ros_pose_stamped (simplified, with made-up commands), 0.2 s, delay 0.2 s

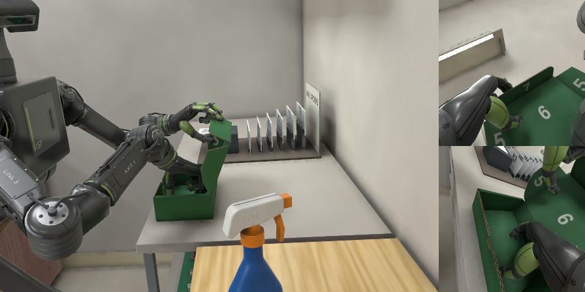R 464 -44 836, 1 1 -100, 72 70 1, 72, tips 15 2 124, 23 89 125, 6 90 125, -10 41 65, -21 39 59. L 547 30 1003, 83 -36 -42, -39 16 -91, 54, tips 15 -13 124, 23 -83 125, 6 -81 125, -10 -40 66, -21 -39 59. Base. Camera 606 -1010 1272, -4 96 -29, 100 3 -7
right_pose: {position: {x: 0.4639, y: -0.0442, z: 0.8364}, orientation: {x: 0.389, y: 0.921, z: 0.005, w: 0.001}}
right_gripper: {position: 0.0720}
right_thumb: {thumb_x: 0.0150, thumb_y: 0.0022, thumb_z: 0.1237}
right_index: {index_x: 0.0232, index_y: 0.0886, index_z: 0.1254}
right_middle: {middle_x: 0.0061, middle_y: 0.0897, middle_z: 0.1246}
right_ring: {ring_x: -0.0099, ring_y: 0.0408, ring_z: 0.0650}
right_little: {little_x: -0.0210, little_y: 0.0394, little_z: 0.0588}
left_pose: {position: {x: 0.5471, y: 0.0301, z: 1.0033}, orientation: {x: -0.465, y: 0.704, z: -0.450, w: 0.294}}
left_gripper: {position: 0.0537}
left_thumb: {thumb_x: 0.0149, thumb_y: -0.0131, thumb_z: 0.1242}
left_index: {index_x: 0.0232, index_y: -0.0829, index_z: 0.1248}
left_middle: {middle_x: 0.0065, middle_y: -0.0807, middle_z: 0.1250}
left_ring: {ring_x: -0.0104, ring_y: -0.0400, ring_z: 0.0664}
left_little: {little_x: -0.0214, little_y: -0.0392, little_z: 0.0594}
base: {forward: 0.0000, left: 0.0000, turn_left: 0.000}

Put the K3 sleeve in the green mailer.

right_pose: {position: {x: 0.4610, y: -0.0461, z: 0.8201}, orientation: {x: 0.389, y: 0.921, z: -0.005, w: -0.005}}
right_gripper: {position: 0.0705}
right_thumb: {thumb_x: 0.0152, thumb_y: 0.0046, thumb_z: 0.1245}
right_index: {index_x: 0.0235, index_y: 0.0888, index_z: 0.1262}
right_middle: {middle_x: 0.0064, middle_y: 0.0893, middle_z: 0.1254}
right_ring: {ring_x: -0.0097, ring_y: 0.0410, ring_z: 0.0641}
right_little: {little_x: -0.0206, little_y: 0.0395, little_z: 0.0589}
left_pose: {position: {x: 0.4994, y: 0.0527, z: 1.0366}, orientation: {x: -0.464, y: 0.717, z: -0.438, w: 0.280}}
left_gripper: {position: 0.0522}
left_thumb: {thumb_x: 0.0150, thumb_y: -0.0131, thumb_z: 0.1242}
left_index: {index_x: 0.0232, index_y: -0.0803, index_z: 0.1248}
left_middle: {middle_x: 0.0065, middle_y: -0.0802, middle_z: 0.1250}
left_ring: {ring_x: -0.0105, ring_y: -0.0401, ring_z: 0.0667}
left_little: {little_x: -0.0209, little_y: -0.0393, little_z: 0.0590}
base: {forward: 0.0001, left: -0.0001, turn_left: 0.000}
